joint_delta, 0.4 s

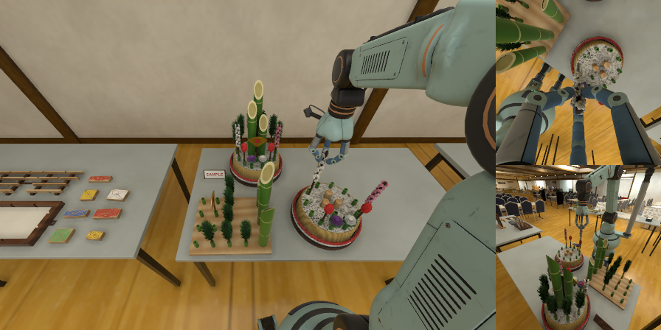R joints 12 6 102 -1 68 78, 411 -97 417, -4 -3 -100, 1 -100 3, 16, tips 0 -15 146, 13 8 146, -15 9 146. Torso joints 305. Base. Camera 49 197 817, 67 -11 -73, -16 -99 0

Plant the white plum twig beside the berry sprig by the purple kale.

R541505609498386461486t500510495i486494493m513493493
